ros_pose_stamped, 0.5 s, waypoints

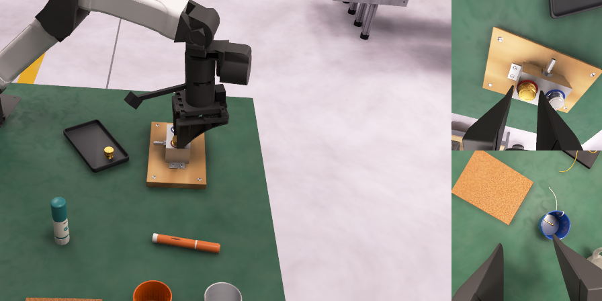R 347 -316 107, 34 19 -92, 77 -62 16, 75. L 489 257 71, 8 2 -100, -32 95 -1, 39. Camera 613 -622 776, -2 77 -63, 99 12 11
right_pose: {position: {x: 0.3465, y: -0.3156, z: 0.1070}, orientation: {x: -0.878, y: -0.435, z: -0.200, w: 0.010}}
right_gripper: {position: 0.0750}
left_pose: {position: {x: 0.4886, y: 0.2575, z: 0.0708}, orientation: {x: -0.163, y: 0.986, z: 0.001, w: 0.039}}
left_gripper: {position: 0.0391}

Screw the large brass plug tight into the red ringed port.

right_pose: {position: {x: 0.3465, y: -0.3155, z: 0.1069}, orientation: {x: -0.878, y: -0.435, z: -0.200, w: 0.010}}
left_pose: {position: {x: 0.4888, y: 0.2549, z: 0.0702}, orientation: {x: -0.625, y: 0.779, z: 0.022, w: 0.032}}
left_gripper: {position: 0.0385}
